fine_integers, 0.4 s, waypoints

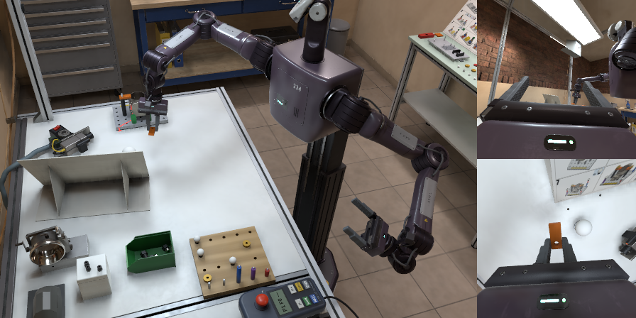R 477 -413 189, 15 5 -99, 82 -57 10, 21. L 250 444 319, 45 -69 57, -84 -55 0, 110. Base. Camera 1048 957 1282, -45 -61 -65, -82 57 3
47690,-41315,18854,27502,14426,2439,2145,25017,44419,31878,10244,-5538,19480,11000,0,0,0

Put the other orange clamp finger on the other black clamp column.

45399,-53832,18804,29835,7554,2271,1247,24968,44366,31918,10245,-5540,19483,11000,16,9,-2
